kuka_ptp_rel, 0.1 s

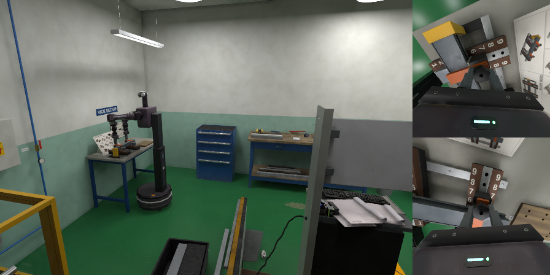R joints 88 27 -112 94 -67 -4 -41, 464 -106 175, 1 0 -100, 30 -95 0, 34. L joints 89 34 -114 96 -66 -3 37, 467 154 175, 0 0 -100, 91 -42 0, 34. Torso joints 888. Base. Camera -1499 2828 1052, 23 -94 -25, -97 -24 0

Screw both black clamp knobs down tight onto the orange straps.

R: PTP_REL {A1 -1.29, A2 0.23, A3 1.81, A4 -0.30, A5 -1.39, A6 -1.08, A7 11.06}
R: GRIP(0.1)
L: PTP_REL {A1 1.61, A2 -0.67, A3 -2.27, A4 0.33, A5 1.53, A6 1.02, A7 -10.68}
L: GRIP(0.0)
